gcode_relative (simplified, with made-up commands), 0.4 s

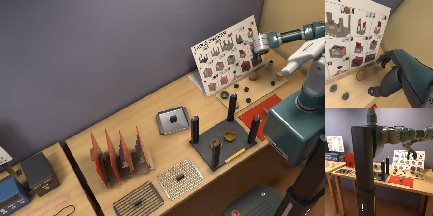R 542 -283 204, 0 1 -100, 60 -80 -1, 70, tips 15 4 125, 24 89 126, 6 90 125, -10 40 66, -22 39 59. Base. Camera -282 690 1477, 53 -26 -81, -54 -84 -9

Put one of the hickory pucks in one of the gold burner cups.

G91 G1 X10.9 Y-19.6 Z-55.2 A-0.1 B0.1 C-16.8 S69.7
